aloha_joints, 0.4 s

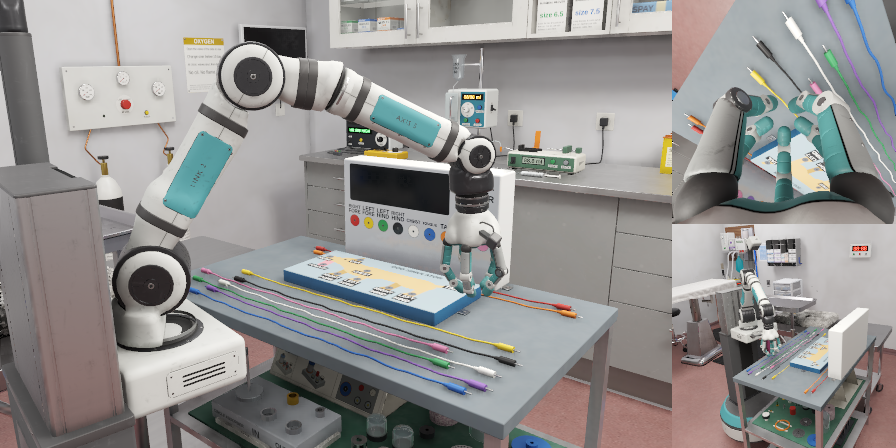R joints 25 23 93 0 60 -121, 582 -240 135, 6 -3 -100, -11 99 -4, 30, tips 0 -25 146, 21 -7 145, 12 18 146, -13 18 146, -21 -7 145. Torso joints 602. Base. Camera -259 -909 537, 59 77 -26, 79 -61 -2
[0.430, 0.405, 1.618, -0.004, 1.046, -2.107, 0.19, 0.000, -0.025, 0.146, 0.021, -0.007, 0.145, 0.012, 0.018, 0.146, -0.013, 0.018, 0.146, -0.021, -0.007, 0.145, 0.602, 0.000, 0.000, 0.000]

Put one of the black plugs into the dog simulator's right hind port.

[0.477, 0.540, 1.523, -0.006, 1.031, -2.264, 0.22, 0.000, -0.025, 0.147, 0.024, -0.007, 0.147, 0.015, 0.020, 0.147, -0.015, 0.021, 0.147, -0.024, -0.007, 0.147, 0.602, 0.000, 0.000, 0.000]
